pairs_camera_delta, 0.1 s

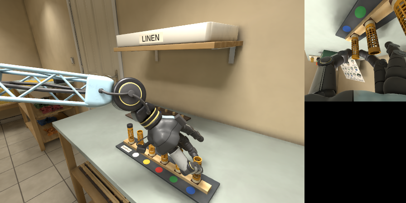R 126 178 452, 69 70 21, 12 -39 91, 16, tips 0 -20 174, 30 93 177, 0 19 177, -30 95 176. Camera 416, -5 -94 -33

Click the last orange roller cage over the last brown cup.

position x=+1 y=+1 z=+1 rotation rx=-0.1 ry=+0.0 rz=+0.3 grip=-15 thumb thumb_x=+0 thumb_y=+13 thumb_z=-5 index index_x=+0 index_y=-7 index_z=+3 middle middle_x=+0 middle_y=-24 middle_z=-10 ring ring_x=+0 ring_y=-8 ring_z=+3
